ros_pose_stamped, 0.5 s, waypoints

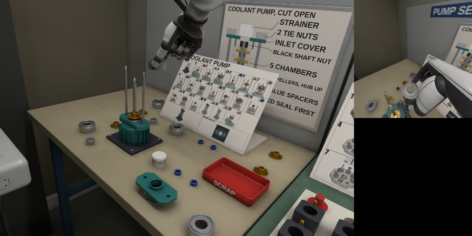R 608 -111 283, -27 45 -85, 86 51 0, 34, tips 21 28 176, 21 103 178, 9 64 89, -15 60 80, -31 60 72. Base. Camera 46 -711 457, 68 61 -41, 69 -72 7
pose: {position: {x: 0.6079, y: -0.1111, z: 0.2832}, orientation: {x: -0.474, y: -0.836, z: -0.134, w: 0.240}}
gripper: {position: 0.0340}
thumb: {thumb_x: 0.0208, thumb_y: 0.0284, thumb_z: 0.1763}
index: {index_x: 0.0206, index_y: 0.1031, index_z: 0.1778}
middle: {middle_x: 0.0091, middle_y: 0.0643, middle_z: 0.0889}
ring: {ring_x: -0.0145, ring_y: 0.0602, ring_z: 0.0800}
little: {little_x: -0.0311, little_y: 0.0596, little_z: 0.0722}
base: {forward: 0.0000, left: 0.0000, turn_left: 0.000}

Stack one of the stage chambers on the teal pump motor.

pose: {position: {x: 0.5356, y: -0.0852, z: 0.2805}, orientation: {x: -0.474, y: -0.835, z: -0.136, w: 0.242}}
gripper: {position: 0.0179}
thumb: {thumb_x: 0.0222, thumb_y: 0.0443, thumb_z: 0.1737}
index: {index_x: 0.0225, index_y: 0.0877, index_z: 0.1751}
middle: {middle_x: 0.0091, middle_y: 0.0644, middle_z: 0.0888}
ring: {ring_x: -0.0148, ring_y: 0.0606, ring_z: 0.0799}
little: {little_x: -0.0304, little_y: 0.0596, little_z: 0.0720}
base: {forward: 0.0000, left: 0.0001, turn_left: 0.000}
